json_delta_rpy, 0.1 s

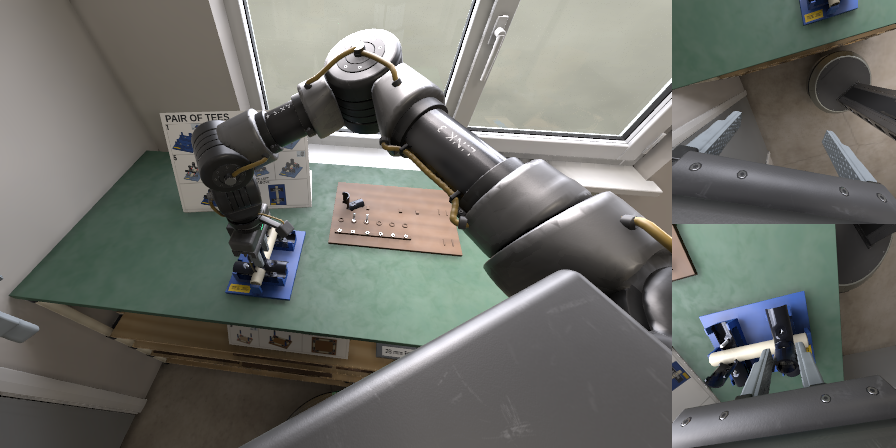R 503 -18 125, 0 0 -100, -85 53 0, 32. L 420 291 333, 0 0 -100, -87 -50 0, 110. Base. Camera 119 -31 655, 57 -27 -77, -43 -90 0

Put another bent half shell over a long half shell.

{"right": {"position": {"x": 0.4, "y": 1.2, "z": -1.8}, "grip": 0.21}}
